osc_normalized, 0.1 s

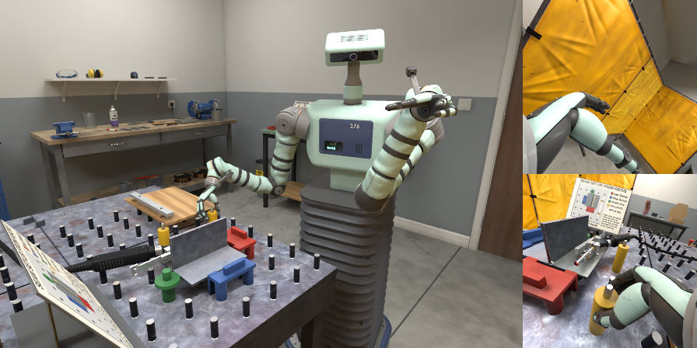R 362 -397 839, 14 49 -86, 94 -33 -3, 30, tips 12 17 104, 18 59 105, 3 60 105. L 532 258 1267, 88 -46 -8, -47 -88 -5, 81, tips 13 10 103, 18 -89 104, 3 -89 105. Base. Camera 1181 337 1313, -81 -51 -28, -53 85 -1

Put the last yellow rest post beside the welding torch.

[-0.002, 0.000, -0.007, 0.000, 0.000, 0.000, 0.61, -0.009, -0.067, 0.013, 0.001, 0.033, 0.008, -0.003, 0.026, 0.005, 0.000, 0.000, 0.000, 0.000, 0.000, 0.000, -1.00, 0.000, 0.000, 0.000, 0.000, 0.000, 0.000, 0.000, 0.000, 0.000, 0.000, 0.000, 0.000]
